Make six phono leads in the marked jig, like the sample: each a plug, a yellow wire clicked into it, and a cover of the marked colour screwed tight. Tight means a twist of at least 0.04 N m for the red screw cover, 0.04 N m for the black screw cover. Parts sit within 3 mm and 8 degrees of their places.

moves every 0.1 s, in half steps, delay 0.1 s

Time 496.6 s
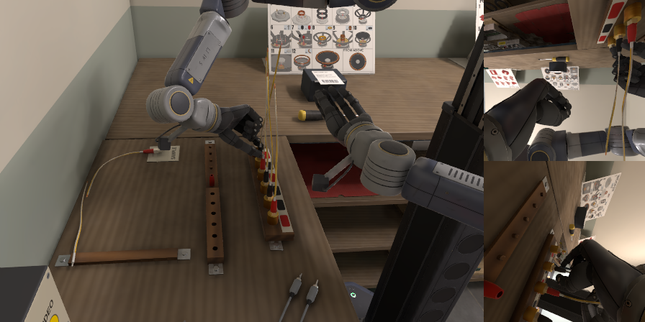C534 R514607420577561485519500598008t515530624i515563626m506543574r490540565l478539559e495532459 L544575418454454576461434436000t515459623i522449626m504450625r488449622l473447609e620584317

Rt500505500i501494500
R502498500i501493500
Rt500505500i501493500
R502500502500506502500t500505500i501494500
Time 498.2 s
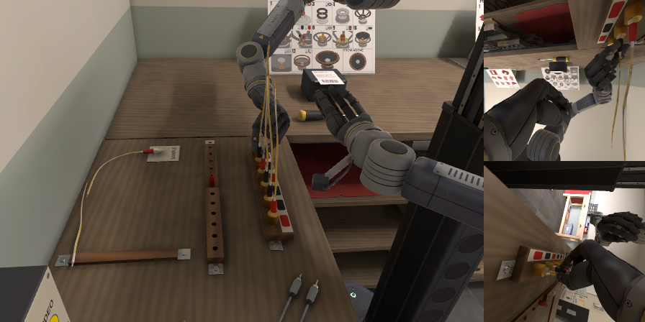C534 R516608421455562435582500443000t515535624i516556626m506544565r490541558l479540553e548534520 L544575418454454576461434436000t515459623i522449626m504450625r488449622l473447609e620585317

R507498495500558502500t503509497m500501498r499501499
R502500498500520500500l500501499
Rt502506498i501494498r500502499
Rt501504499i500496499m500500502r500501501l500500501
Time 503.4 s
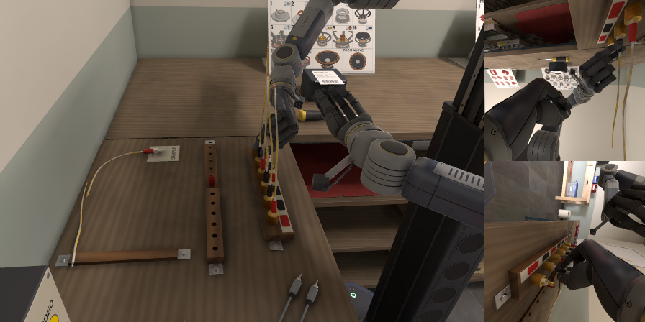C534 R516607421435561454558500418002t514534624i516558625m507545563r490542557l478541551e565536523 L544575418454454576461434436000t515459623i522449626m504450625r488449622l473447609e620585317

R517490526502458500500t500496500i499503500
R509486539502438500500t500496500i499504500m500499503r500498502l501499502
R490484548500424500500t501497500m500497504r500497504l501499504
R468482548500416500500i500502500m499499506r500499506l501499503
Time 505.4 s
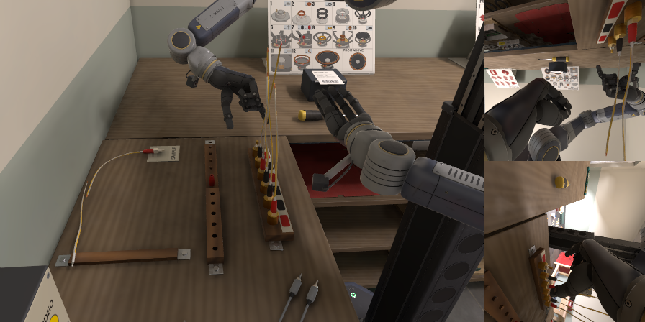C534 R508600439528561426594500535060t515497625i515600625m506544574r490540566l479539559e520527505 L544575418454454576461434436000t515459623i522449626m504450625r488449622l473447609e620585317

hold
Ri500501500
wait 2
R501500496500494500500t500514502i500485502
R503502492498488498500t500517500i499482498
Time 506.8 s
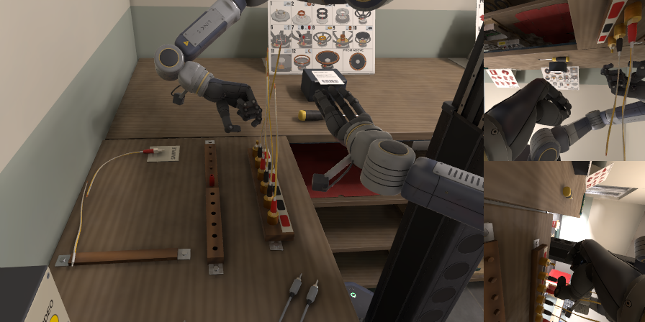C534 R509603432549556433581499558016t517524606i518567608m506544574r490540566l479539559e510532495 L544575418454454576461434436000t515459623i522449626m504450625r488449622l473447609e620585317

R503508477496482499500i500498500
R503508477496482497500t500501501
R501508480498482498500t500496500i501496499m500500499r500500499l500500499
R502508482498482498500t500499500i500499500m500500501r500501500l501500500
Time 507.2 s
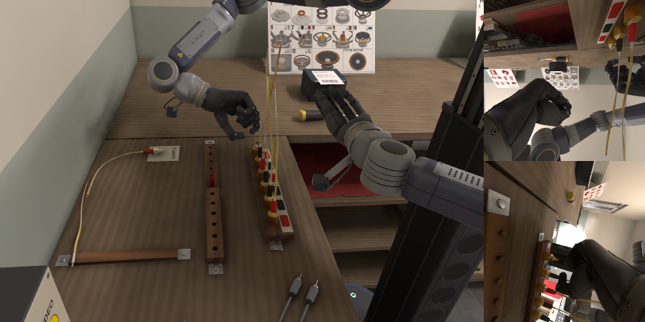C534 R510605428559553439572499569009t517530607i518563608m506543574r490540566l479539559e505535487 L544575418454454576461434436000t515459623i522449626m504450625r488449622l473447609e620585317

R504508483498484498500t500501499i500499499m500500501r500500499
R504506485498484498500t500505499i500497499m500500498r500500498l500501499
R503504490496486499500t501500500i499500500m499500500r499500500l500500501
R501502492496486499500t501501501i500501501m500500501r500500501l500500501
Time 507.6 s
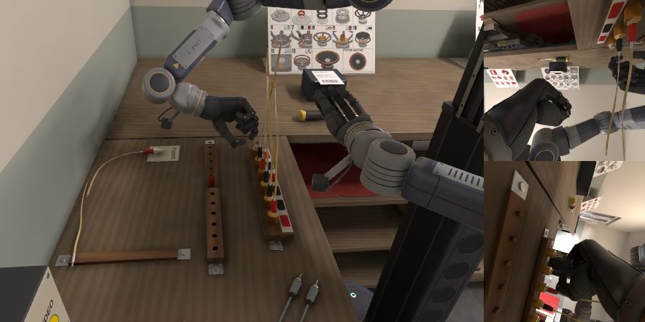C534 R510606425566552446564499577007t517530606i518561607m507543574r490540565l479539559e501537479 L544575418454454576461434436000t515459623i522449626m504450625r488449622l473447609e620584317

R505502491500486498500t500500501
R507504489500488500500i500501500
R511504489500488500500
R513504488500486500500
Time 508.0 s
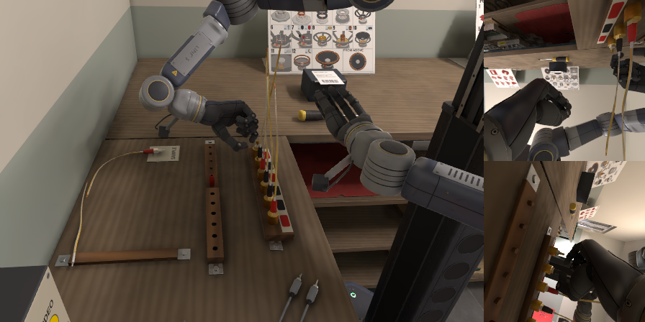C534 R511607423572550453555500584007t518531607i518562608m507543575r490540566l479539560e500539474 L544575418454454576461434436000t515459623i522449626m504450625r488449622l473447609e620584317

R517504488500486500500
R519504490500486502500
R519504490500488502500
R519504490500490500500
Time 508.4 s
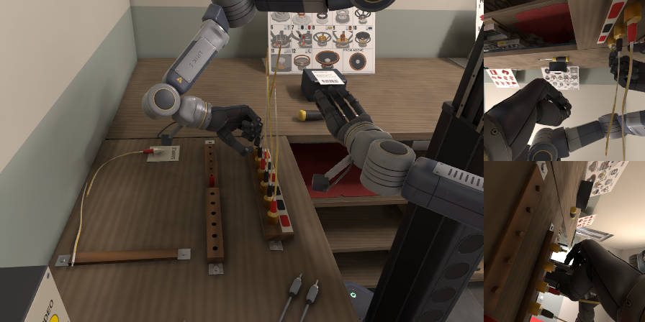C534 R515608421577550461545500589007t518531607i518562608m507543575r490540566l479539560e498539470 L544575418454454576461434436000t515459623i522449626m504450625r488449622l473447609e620584317

R517504492500494500500
R513502494500496500500
R508500497
hold
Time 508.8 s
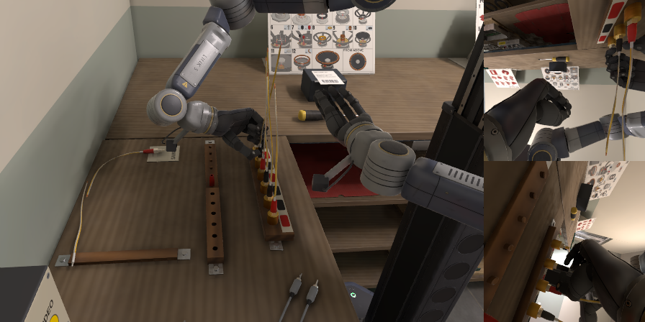C534 R518609419579550464541500591007t518531607i518562608m507543575r490540566l479539560e498540468 L544575418454454576461434436000t515459623i522449626m504450625r488449622l473447609e620584317

hold
hold
Rt500505499i500496500
Ri500495500
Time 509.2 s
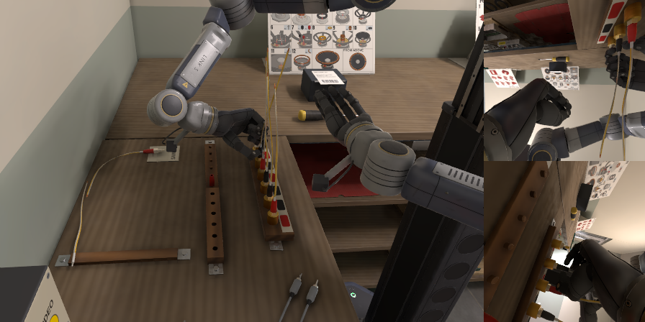C534 R518609419579550464541500591007t518531607i518562608m507543575r490540566l479539560e498540467 L544575418454454576461434436000t515459623i522449626m504450625r488449622l473447609e620585317

hold
Rt500502500i501495500
Rt500500499i500497499m500500499
Rt501508495i502490494m500500497r500500498l500500498
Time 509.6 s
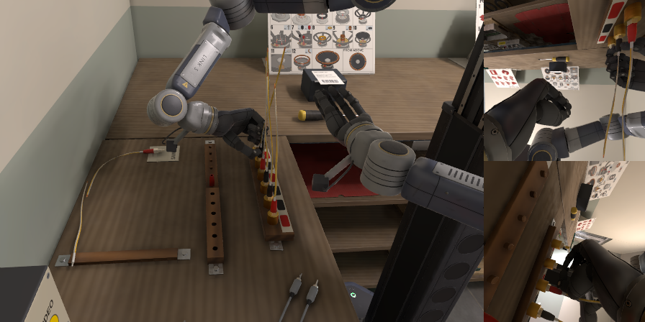C534 R518609419579550464541500591000t517535606i518557608m507543575r490540566l479539560e498540467 L544575418454454576461434436000t515459623i522449626m504450625r488449622l473447609e620584317

Rt502515490i503485489r500500497
Rt503519489i504482488m500500497r500500497l501500497
Rm500500497r500500497
R502500500m500500497r500500497l501501497
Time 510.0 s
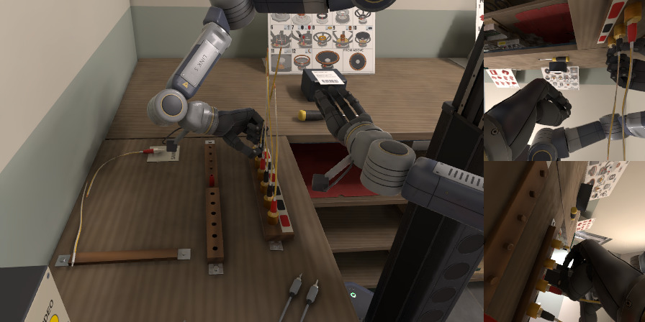C534 R518609419579550464541500591000t518536606i519556608m507543571r490540563l479539557e498540467 L544575418454454576461434436000t515459623i522449626m504450625r488449622l473447609e620584317

R502502500500506500500m500500497r500500497
R504502500500534500500m500500497r500500497l500500498e513500543
R504504501500566500500m500500497r500500497l500500498
R504504501500580502500
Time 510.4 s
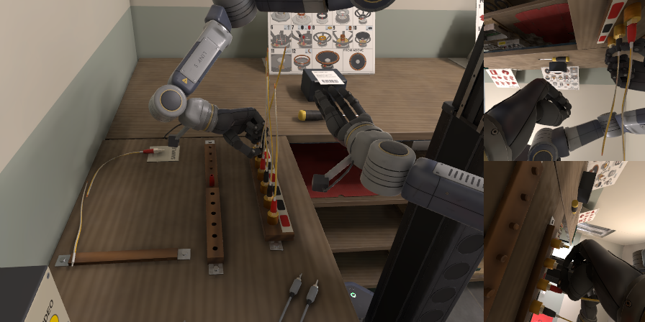C534 R518609419572550452556500583000t517536606i519556608m507544567r490540559l479540554e499540471 L544575418454454576461434436000t515459623i522449626m504450625r488449622l473447609e620584317

R504504501498584502500m500500497r500501498l500501498
R502504500498584500500
R502502500500584498500
R502502500500584500500i504483489m500501499r499501499l500501499
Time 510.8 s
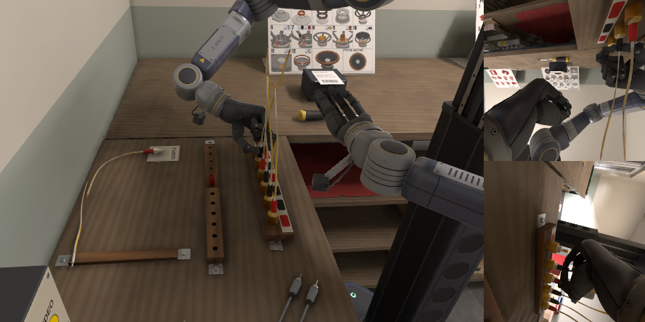C534 R517609418530550419594500535000t516536606i519556607m507544564r491541557l479541552e513541496 L544575418454454576461434436000t515459623i522449626m504450625r488449622l473447609e620585317

R500502500500580500500e611504579
R500502500500550500500
R498500500500518500500t505519487r500502499
hold
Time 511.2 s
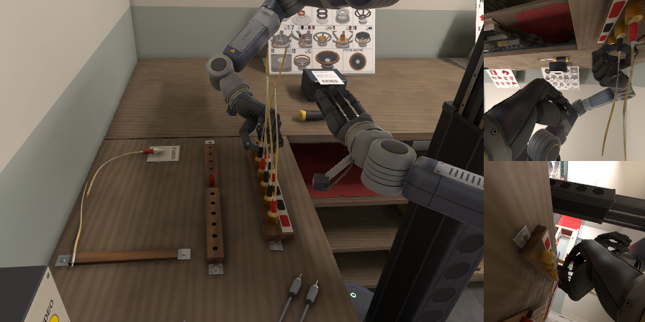C534 R516609418492550414600500490000t516536606i519556607m507544563r490542556l478541551e533542512 L544575418454454576461434436000t515459623i522449626m504450625r488449622l473447609e620584317

hold
R498502500498502502500
Rt504518488i503484490
R498500500t502509495i501492496
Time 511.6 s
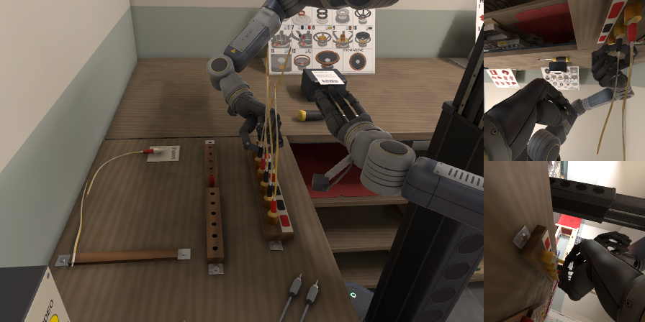C534 R516609418491550414599500490000t516536606i519556607m507545563r490543556l478541551e534542513 L544575418454454576461434436000t515459623i522449626m504450625r488449622l473447609e620584317

Rt500499500i500499500
R496498500500472500500t500498500i500501500
R496498500502426502500t500497500i499503500
R496500497502398502500t500497500i499504500
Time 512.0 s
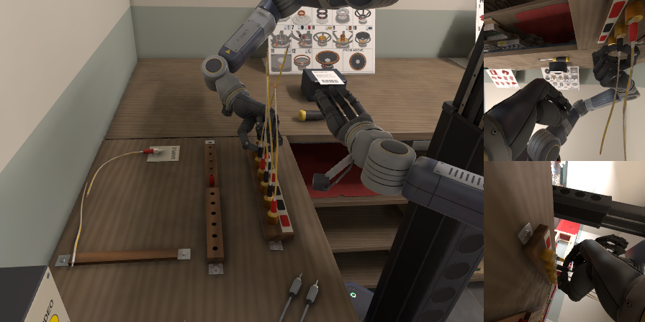C534 R516609418505550413600500506002t516534607i519557607m507545563r490543556l478542551e531542511 L544575419454454576461434436000t515459623i522449626m504450625r488449622l473447609e620584317

R497500494500390500500t500497500
R499498494500388500500t501499500i500503500m500499504r500498504l500500502
R503496496502390500500i500502500m500500506r500499503l500499503
R503496496502418500500m500500506r500498507l501498506
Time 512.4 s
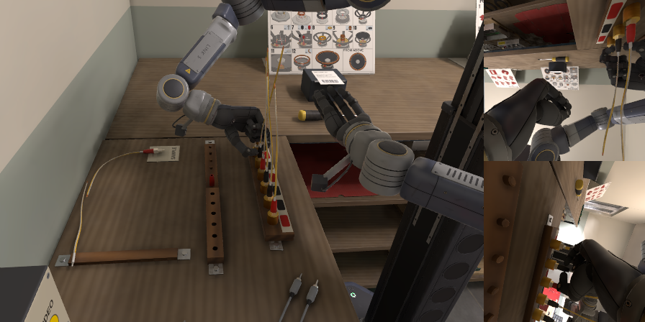C534 R517609419566550445564501577006t516531607i518561607m507544565r490542558l478541552e504541483 L543575418454454576461434436000t515459623i522449626m504450625r488449622l473447609e620584317

R502498498502462500500t501500500m499500506r500500504
Ri500501500m499499505r500500504l500500503
Rr500500502l500500502
Rm500500502r500500502
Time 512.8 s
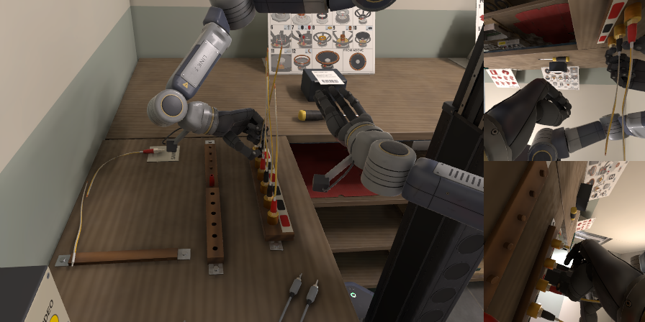C534 R518609419579550465541500591007t517531607i518563608m506543573r490541563l478540558e498540467 L544575418454454576461434436000t515459623i522449626m504450625r488449622l473447609e620584317

hold
Rr500499501l500500501
Rt500503500i500498500r500499501
Rt500505500i500495500r500499501
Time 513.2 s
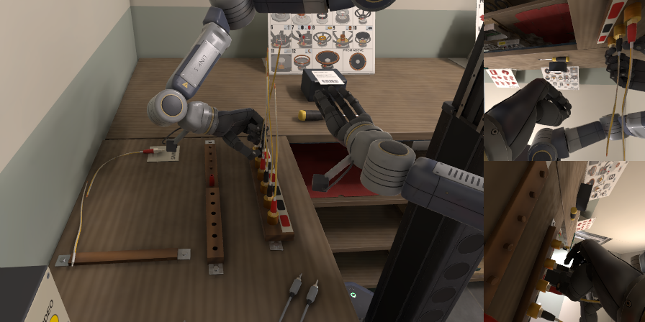C534 R518609419579551465541500591007t517531607i518563608m506543574r490541565l478539559e498540467 L544575418454454576461434436000t515459623i522449626m504450625r488449622l473447609e620584317

hold
R504498500i500495500
Rt500498500i500495500
Rt501499499i501498499
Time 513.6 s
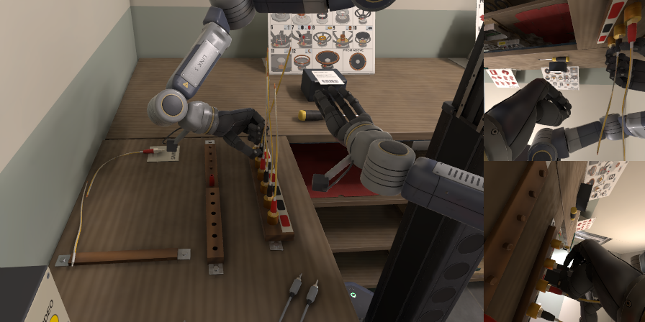C534 R518609419579551465541500591000t517535607i518558608m506543574r490540566l478540559e498540467 L544575418454454576461434436000t515459623i522449626m504450625r488449622l473447609e620584317

Rt502508495i502492495m500500498r500500498l501500498
Rt502516490i503487490m500500497r500500497
Rt502517489i503485489m500500497r500500497l501500497
R500500500t502517490i503483489m500500497r500500497
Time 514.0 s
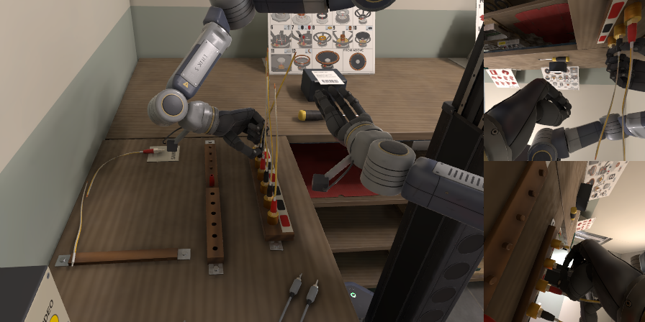C534 R518609419579551465541500591000t518536605i519556607m506543572r490540564l479540558e498540467 L544575418454454576461434436000t515459623i522449626m504450625r488449622l473447609e620584317

R500502500498502500500t502518490m500500497r500500497l500500498
R502502502498528500500m500500497r500500497l500500498
R504504501500560500500i504482488m500500497r500500497l500500498e531504583
R504504501500578500500
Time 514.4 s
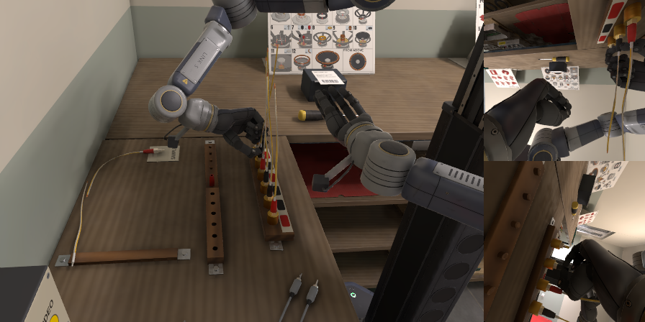C534 R518609419573550453554500584000t517536606i519556607m506543568r490540560l479540555e499540471 L544575418454454576461434436000t515459623i522449626m504450625r488449622l473447609e620584317

R502502502500584500500m500500497r500501498l500501498
R502502502500586500500
R502502500500584500500
R500502500500584502500t505518488i504483489m500501498r499501498l500501498
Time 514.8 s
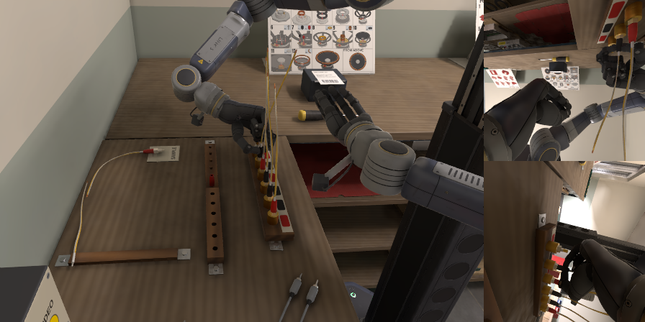C534 R517609418532550420593500537000t515536606i519556607m506543565r491541558l479541553e512542495 L544575418454454576461434436000t515459623i522449626m504450625r488449622l473447609e620585317

R500500500498584502500
R498500498498558500500
R498500498t505519487r500502499
R496500499500506500500
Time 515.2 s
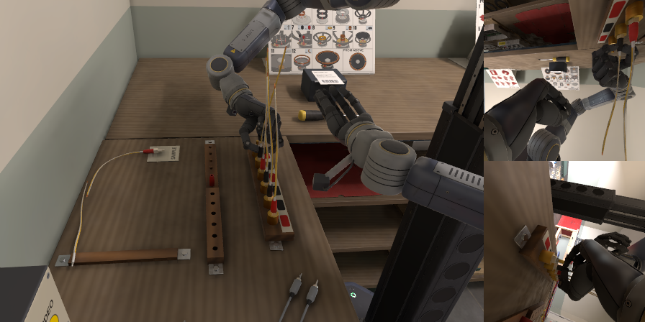C534 R516609418491550414600500490000t516536607i519555607m506544563r490541556l478541551e534543513 L544575419454454576461434436000t515459623i522449626m504450625r488449622l473447609e620585317

hold
hold
hold
hold
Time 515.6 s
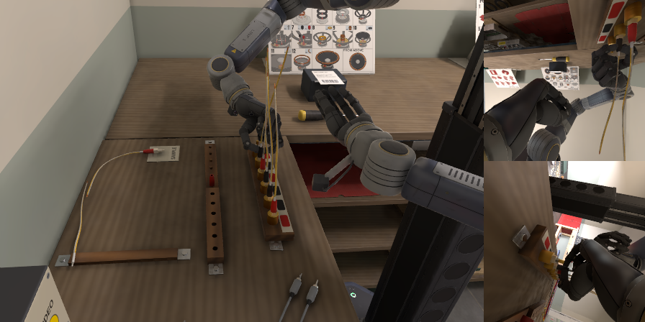C534 R516609418491550414599500489000t516536606i519556607m506544563r490543556l478541551e535544513 L544575418454454576461434436000t515459623i522449626m504450625r488449622l473447609e620585317

Rt503513492i502488493
R498500500t501504498i501496498 L500500502
Rt500499500i499500500 L500500504
R499500504t499498500i498502500 L500500504
R502492518504500503500t500496500i499503500 L500500504
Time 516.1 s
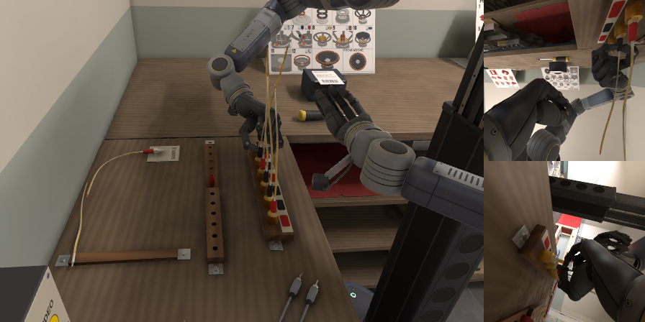C534 R515609418491550414599500489000t516535607i519556607m506544563r490543556l478541551e535543513 L544575419454454576461434436000t515459623i522449626m504450625r488449622l473447609e620585317

R506484530506502503500t500496500i499505500m500500501 L502500504
R503472536508508503500t501497500i499505500m500499505r500499502l500499501 L502498504
R495462539510518503500m500498507r500498506l500498505 L502498504
R480454537512532499500m500499507r500498505l500499504e548444526 L503500506
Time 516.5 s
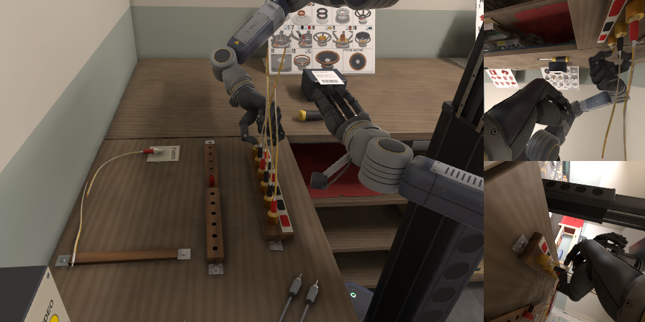C534 R515606424487554417599503486007t516531606i518562607m506544565r490543556l478541551e539538516 L543575420454454576461434436000t515459623i522449626m504450625r488449622l473447609e619585317

R463450529509544495500m500500506r500497504l501499506e549448522 L503500506
R448448519503552494500m500501504r500498503e551462518 L501500506
R437452508497558492500r500499503l501499504 L501500506
R423466494490560485500t501500500l500500502 L501500506
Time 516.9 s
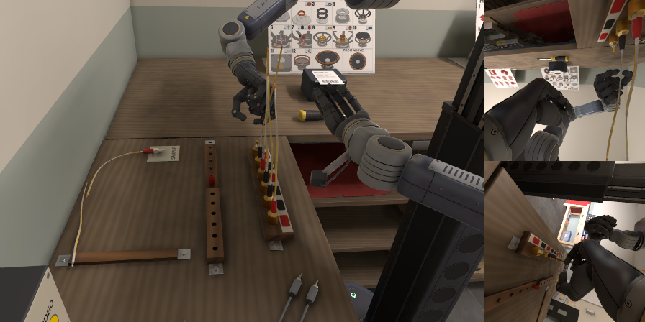C534 R506595431464560428590502457008t517531606i518564607m506543573r490539562l479539558e550527521 L543575421454454576461434436000t515459623i522449626m504450625r488449622l473447609e618586318

R414480477483558480500m500500501r500501502 L501498506
R412494459478556472500 L501498506
R413506448474554467500 L501500506
R416516438473550461500r500500501 L501500506
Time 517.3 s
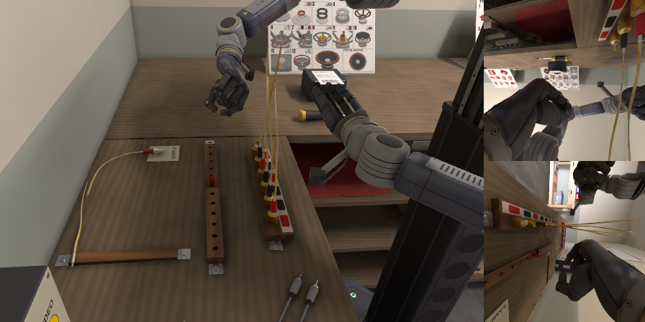C534 R487591427445561443561483423008t518531606i518564607m506543574r490540565l478539560e550532521 L543575423454454576461434436000t515459623i522449626m504450625r488449622l473447609e617587319

R419524432474548457500 L503498506
R424528427474548455500 L503500506
R428530422474546453500 L501500506
R433530420476542451500 L501500506
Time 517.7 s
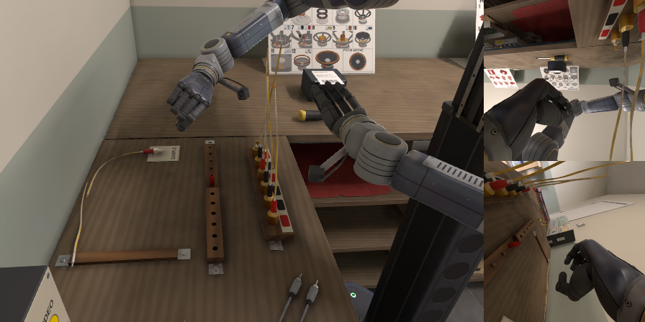C534 R469596413446568451519453414008t518531606i518564607m506543574r490540566l478539560e537545514 L543575425454454576461434436000t515459623i522449626m504450625r488449622l473447609e615588319

R435530417477540448500 L503500506
R439532415481540448500 L503498506
R445532414483538448500 L501498506
R449530416484536450500 L501500506
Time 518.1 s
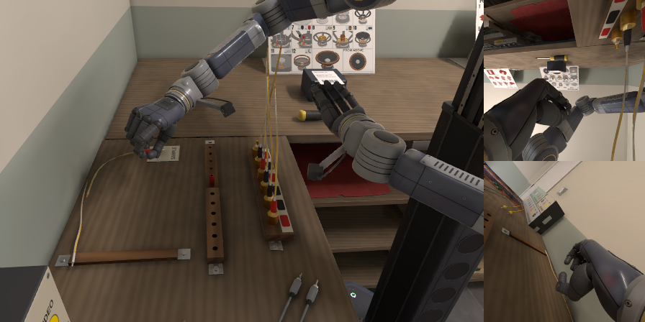C534 R454603396461579453471441424008t518531606i518564607m506543574r490540566l478539560e522553500 L543575427454454576461434436000t515459623i522449626m504450625r488449622l473447609e614589320

R453528417486536451500 L503500506
R458526421490534453500 L502500504
R460526424492532455500 L502500504
R465526428495532458500 L503498506
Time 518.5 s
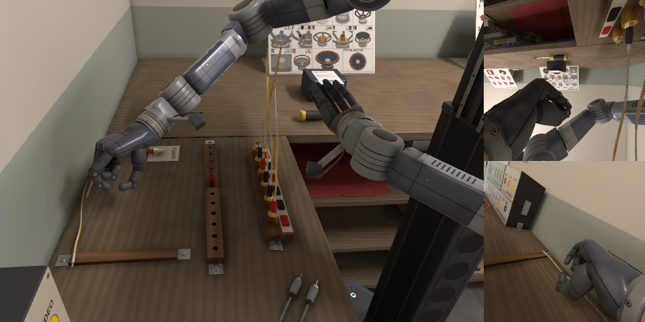C534 R444610378481586453432453443008t518531606i518564607m506543574r490540566l478539560e507552482 L543575428454454576461434436000t515459623i522449626m504450625r488449622l473447609e613589320

R469524431497532460500 L503498506
R472520439498530466500 L502500504
R475514445501524474500 L502500504
R480510454504516487500
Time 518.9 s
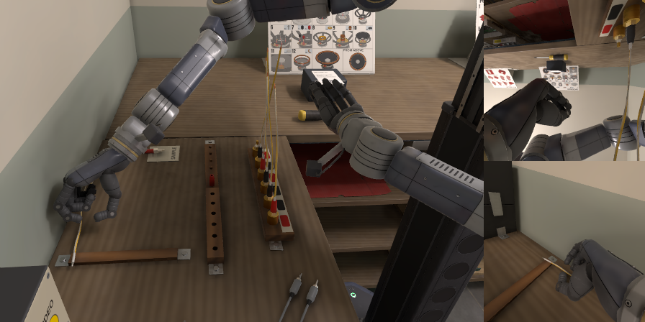C534 R437615364496588453410477464008t518531606i518564607m506543574r490540566l478539560e497544460 L543575429454454576461434436000t515459623i522449626m504450625r488449622l473447609e613590321

R483506462504508500500 L502500504
R488504481i500502501 L500500504
R489502495i499506502
Ri499508502
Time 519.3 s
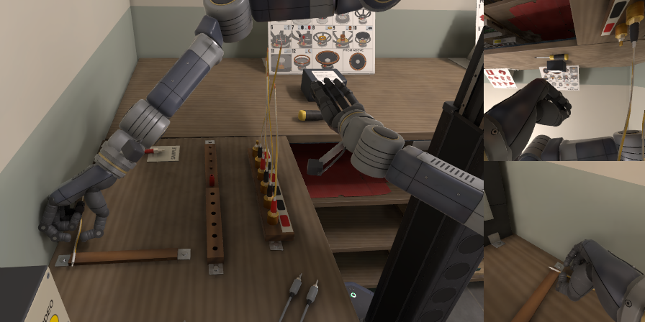C534 R434617356497589454406481470005t518531606i519558606m506543574r490540566l478539560e496542446 L544575430454454576461434436000t515459623i522449626m504450625r488449622l473447609e612590321

Ri499510502
Ri498512502
Ri498514502
Ri498515502
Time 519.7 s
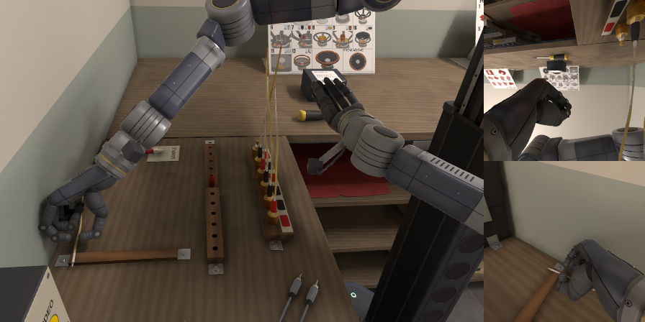C534 R434617355496588453406481472004t518531606i519556606m506543574r490540566l478539560e496544446 L544575430454454576461433436000t515459623i522449626m504450625r488449622l473447609e612590321

R492502503508494499500i498517503
Ri498518503
Ri497519503
Ri497520502
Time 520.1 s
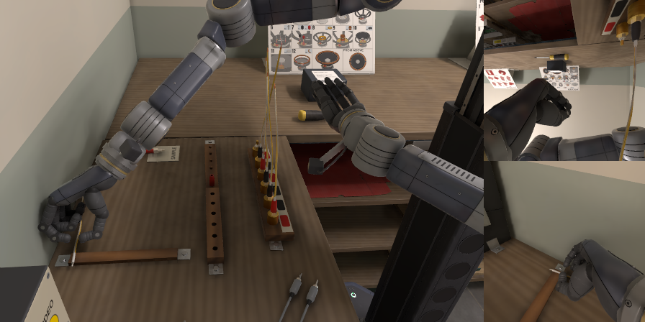C534 R434617355497587450405483475005t518531606i519557606m506543574r490540566l478539560e496544446 L544574430454454576461433436000t515459623i522449626m504450625r488449622l473447609e612590321

Ri497521502
Ri497521502 L489502495
Ri497521502 L485502494
Ri497522501 L483502494
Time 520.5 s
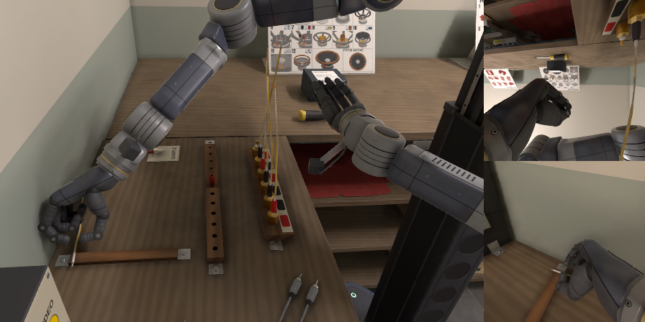C534 R435617354498586448404484478006t518531606i518560607m506543574r490540566l478539560e497545446 L544574430454454576461433436000t515459623i522449626m504450625r488449622l473447609e612590322

R492508497500500500500t500501500i498520501 L492502497
R490508497502498500500
Ri498518501
Ri498515501
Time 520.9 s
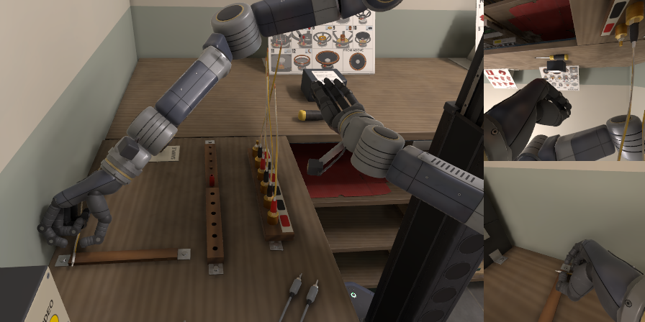C534 R436617352498581441402488487008t518532606i517565608m506543574r490540566l478539560e499551448 L543575430454454576461433436000t515459623i522449626m504450625r488449622l473447609e612590322

Ri498514501
R482506514
R484506514i499513501
R486506514i499512501
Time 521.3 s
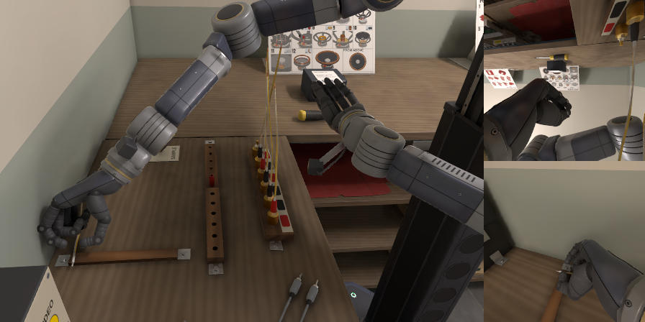C534 R436617352498581441401489488008t518532606i517565608m506543574r490540566l478539560e499551447 L544575430454454576461433436000t515459623i522449626m504450625r488449622l473447609e612590322

R488504514i499511501
R490504513i499510501
R491502511
R495500511i499508500
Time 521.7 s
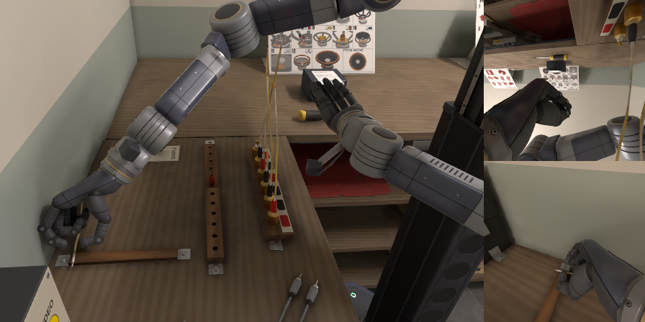C534 R436617353497583444402486484008t518532606i517566609m506543574r490540566l478539560e498550448 L543575430454454576461434436000t515459623i522449626m504450625r488449622l473447609e612590322

hold
R499498506i499507500
R501498506i499506501
R505496505i500504501
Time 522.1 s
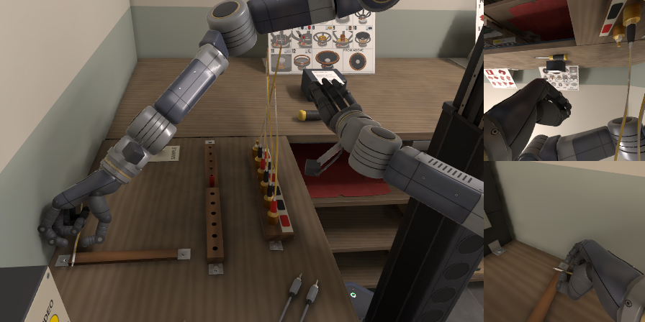C534 R436618354497585448404484479008t518532606i517567608m506543574r490540566l478539560e498549449 L542575429454454576461434436000t515459623i522449626m504450625r488449622l473447609e612590322

R511496507i500502500
R515494506502502498500i500501500
R515494504505512495500i500496499
R508496503507520493500i501493499
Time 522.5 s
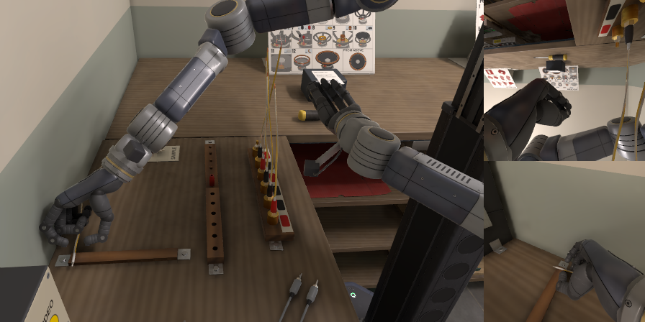C534 R437618354498586449403485480010t518532606i517570609m506543574r490540566l478539560e498549451 L542575429454454576461434436000t515459623i522449626m504450625r488449622l473447609e612590321

R506498501509524491500
R504500501509524491500e497492474
R502498500509522493500i500498500
R500500502507518493500
